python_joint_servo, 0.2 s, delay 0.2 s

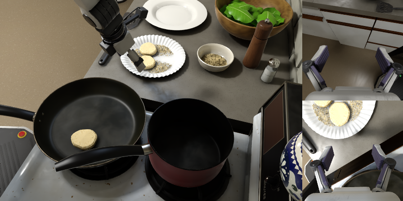R joints 117 20 94 -128 5 -85, 633 -358 109, 37 11 -92, 24 -97 -2, 81. L joints 132 32 120 133 -31 -17, 592 296 221, 69 -38 -62, -54 -84 -8, 96. Torso joints 845. Camera 382 -922 647, 32 56 -76, 88 -48 2
right.servo_j([2.045, 0.353, 1.639, -2.228, 0.090, -1.485])
right.gripper.move(0.081)
left.servo_j([2.302, 0.554, 2.090, 2.329, -0.544, -0.302])
left.gripper.move(0.096)
torso.move(0.845)

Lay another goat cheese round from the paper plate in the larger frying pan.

right.servo_j([1.889, 0.254, 1.386, -1.966, 0.289, -1.854])
left.servo_j([2.303, 0.555, 2.091, 2.328, -0.545, -0.302])
